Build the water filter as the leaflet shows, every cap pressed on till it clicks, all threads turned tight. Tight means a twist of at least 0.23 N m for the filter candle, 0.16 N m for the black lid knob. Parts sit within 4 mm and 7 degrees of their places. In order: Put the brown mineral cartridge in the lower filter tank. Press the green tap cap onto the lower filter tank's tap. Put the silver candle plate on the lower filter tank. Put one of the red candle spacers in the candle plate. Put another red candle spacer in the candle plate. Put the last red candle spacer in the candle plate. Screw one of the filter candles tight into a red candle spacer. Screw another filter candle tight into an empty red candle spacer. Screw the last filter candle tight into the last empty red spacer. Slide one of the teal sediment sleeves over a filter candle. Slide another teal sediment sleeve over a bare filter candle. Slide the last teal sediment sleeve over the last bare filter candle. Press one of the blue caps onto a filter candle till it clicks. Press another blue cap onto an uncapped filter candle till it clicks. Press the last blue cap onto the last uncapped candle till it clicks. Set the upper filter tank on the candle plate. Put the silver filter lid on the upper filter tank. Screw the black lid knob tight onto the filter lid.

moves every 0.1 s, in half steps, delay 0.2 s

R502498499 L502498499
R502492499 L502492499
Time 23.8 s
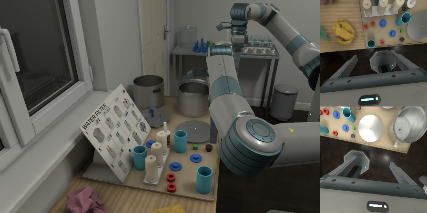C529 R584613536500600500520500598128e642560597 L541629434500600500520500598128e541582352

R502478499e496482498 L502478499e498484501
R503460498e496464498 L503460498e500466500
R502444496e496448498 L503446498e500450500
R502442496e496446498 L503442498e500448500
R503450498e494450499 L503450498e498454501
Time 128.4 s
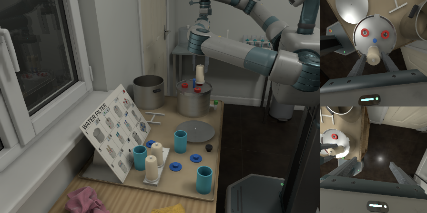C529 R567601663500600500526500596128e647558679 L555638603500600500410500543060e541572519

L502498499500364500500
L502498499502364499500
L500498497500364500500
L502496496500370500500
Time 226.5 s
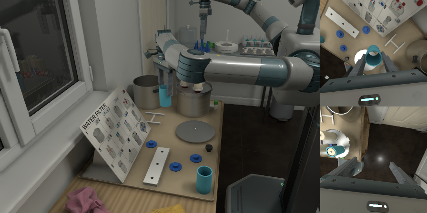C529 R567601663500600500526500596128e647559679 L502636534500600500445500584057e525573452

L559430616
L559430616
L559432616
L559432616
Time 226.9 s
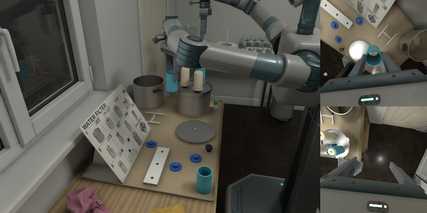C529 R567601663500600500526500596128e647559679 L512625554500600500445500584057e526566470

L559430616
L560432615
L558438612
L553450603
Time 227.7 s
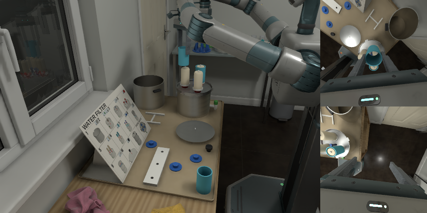C529 R567601663500600500526500596128e647558679 L530605592500600500445501584057e540554509

L504518502
hold
hold
hold
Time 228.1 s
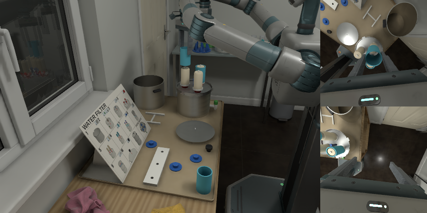C529 R567601663500600500526500596128e647558679 L532608597500600500445500584057e542556513

hold
hold
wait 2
L501498494
hold
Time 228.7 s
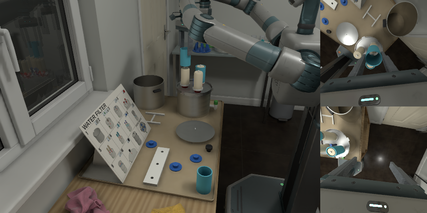C529 R567601663500600500526500596128e647558679 L532608597500600500445500584057e542556513

L501498494
hold
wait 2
L502514496e501504504
L503532498
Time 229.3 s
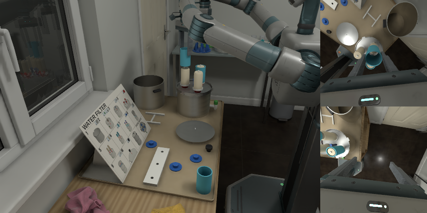C529 R567601663500600500526500596128e647558679 L532608597500600500445500584057e542556513

L503554498
L503570498
L502580496
L502582496
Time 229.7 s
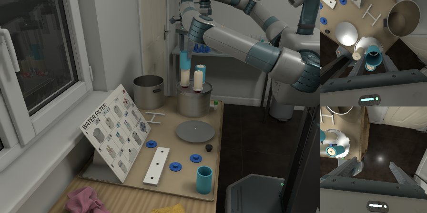C529 R567601663500600500526500596128e647558679 L532614597500600500445500584057e541558512

L502578496
L503572498
L503560498
L502550496
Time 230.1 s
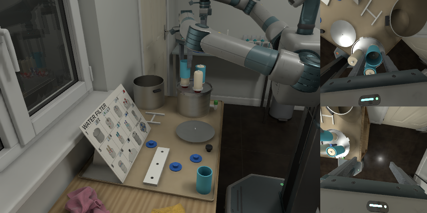C529 R567601663500600500526500596128e647558679 L532628597500600500445500584057e538565511

L500532497
L502520496
L502510496
hold
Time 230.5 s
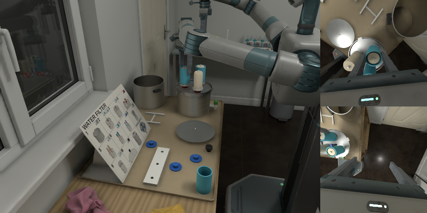C529 R567601663500600500526500596128e647558679 L532636597500600500445500584057e537570511

hold
hold
L500498497500500500512
hold
hold
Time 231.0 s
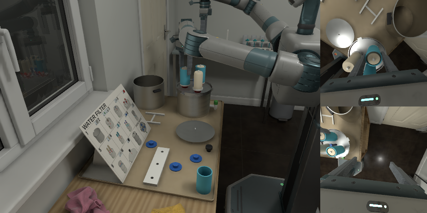C529 R567601663500600500526500596128e647558679 L532637597500600500445500584057e536571511

L503498498
L503490498
L503476498
L502452496
L504424495
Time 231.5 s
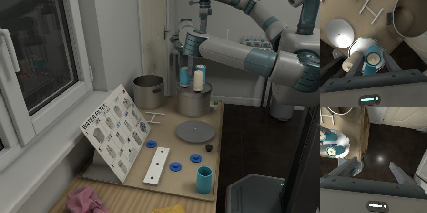C529 R567601663500600500526500596128e647558679 L532637597500600500445500584069e536571511

L502412483
L503416465
L503438435500498500506
L503462402
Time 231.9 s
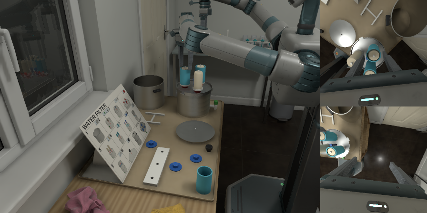C529 R567601663500600500526500596128e647558679 L532627596500600500445500584069e538566511

L504488376
L504508364500500500500
L506522360
L507532361
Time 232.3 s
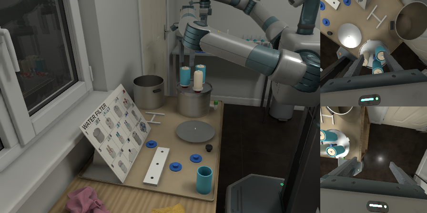C529 R567601663500600500526500596128e647558679 L533620583500600500445499583075e533561497

L507538361e474520374
L506540362
L504540361
L504540361
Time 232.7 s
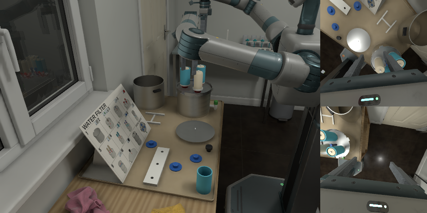C529 R567601663500600500526500596128e647559679 L533624560499600501445499583075e527563475

L504540361
L507540361
L506540362e516530369
L506538362e525528368
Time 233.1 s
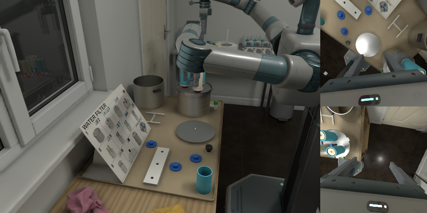C529 R567601663500600500526500596128e647559679 L534631538499600501445499583075e526567453

L506538362e533526369
L506538362
L506538362
L506538362
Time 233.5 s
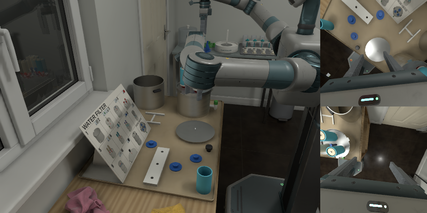C529 R567601663500600500526500596128e647559679 L534637515499600501445499583075e529572430

L506538362
L506538362
L506538362e585530377
L504538364
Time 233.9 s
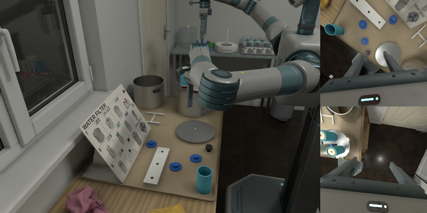C529 R567601663500600500526500596128e647559679 L535644493499600501445499583075e538578407

L504538364
L504538364
L506540362
L506538362
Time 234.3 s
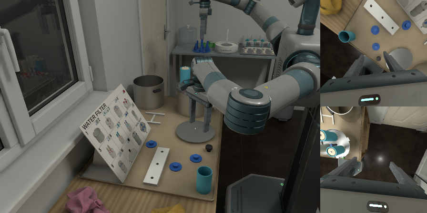C529 R567601663500600500526500596128e647559679 L535651470500600501445499583075e554584387

L505540368
L504542376
L505548395
L504552419
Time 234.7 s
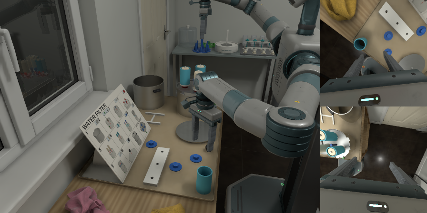C529 R567601663500600500526500596128e647559679 L536657448500600501445499583075e573589371

L503550448
L502540473
L503526490
hold
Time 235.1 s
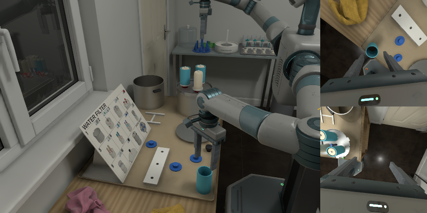C529 R567601663500600500526500596128e647559679 L536666433500600501445499583075e586591364

hold
hold
L500498500
hold
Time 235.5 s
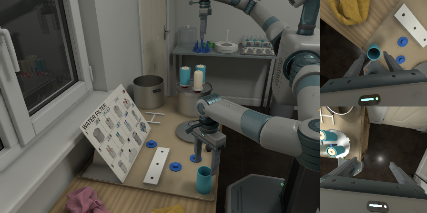C529 R567601663500600500526500596128e647559679 L536669432500600500445500583075e587592364

L500500500
L501512502
L500526503
L501540502
L500548500
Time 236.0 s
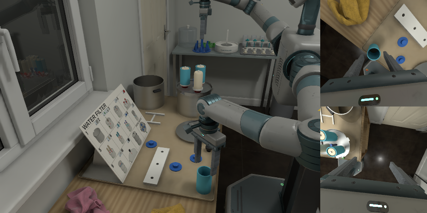C529 R567601663500600500526500596128e647559679 L536670432500600500445500583075e587592364

L502548499
L502540499
L503528500
L501518502
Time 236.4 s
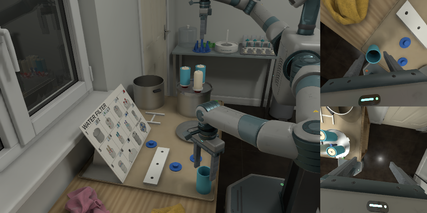C529 R567601663500600500526500596128e647559679 L536677432500600500445500583075e585593364

hold
hold
L502500499
L502500499500502500475
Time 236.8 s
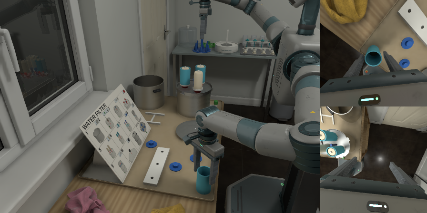C529 R567601663500600500526500596128e647559679 L536681432500600500445500583075e585594365

hold
hold
hold
hold
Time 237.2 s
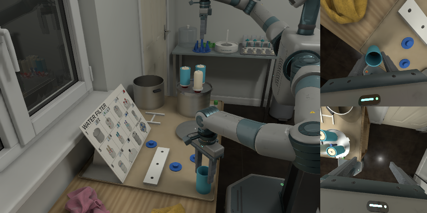C529 R567601663500600500526500596128e647559679 L536682432500600500445500584058e585594365

hold
L502498499500500500490
L503498500
hold
L502498503
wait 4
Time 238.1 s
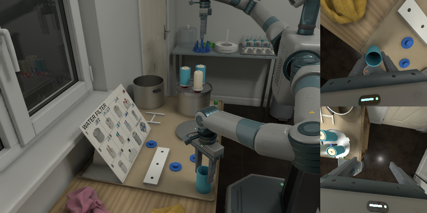C529 R567601663500600500526500596128e647559679 L536682432500600500445500584058e584594365

L503484500
L502468506
L505442529e479486509
L507424558e456480521
L510418588
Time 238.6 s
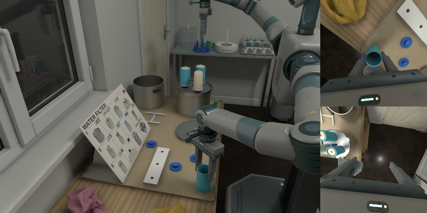C529 R567601663500600500526500596128e647559679 L536679433500600500445500584058e585594365

L511422607
L513428619
L515434625
L514434627
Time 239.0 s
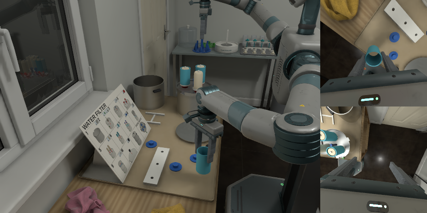C529 R567601663500600500526500596128e647559679 L537666447500600500445500584058e576591369

L514436627e390466599
L514436627e395458606
L514436627
L514436627
